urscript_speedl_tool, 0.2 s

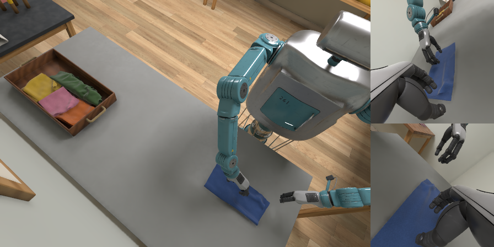R 353 943 194, 3 100 -3, 77 -4 -64, 60, tips 15 9 124, 21 84 125, 4 84 125. L 569 888 129, -11 99 0, 99 11 -1, 36, tips 15 -21 124, 21 -72 126, 4 -72 125. Base. Camera 1792, 10 87 48, 99 -12 0

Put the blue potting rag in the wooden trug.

speedl(in_tool([-0.035, 0.082, 0.015, 0.09, 0.00, -0.18]), a=5) # right
rq_move(96) # right
set_thumb([0.000, 0.000, 0.000]) # right
set_index([0.000, 0.000, 0.000]) # right
set_middle([0.000, 0.000, 0.000]) # right
speedl(in_tool([-0.023, 0.069, -0.073, -0.06, -0.04, -0.25]), a=5) # left
rq_move(158) # left
set_thumb([0.000, 0.000, 0.000]) # left
set_index([0.000, 0.000, 0.000]) # left
set_middle([0.000, 0.000, 0.000]) # left
set_base([0.000, 0.000, 0.00])
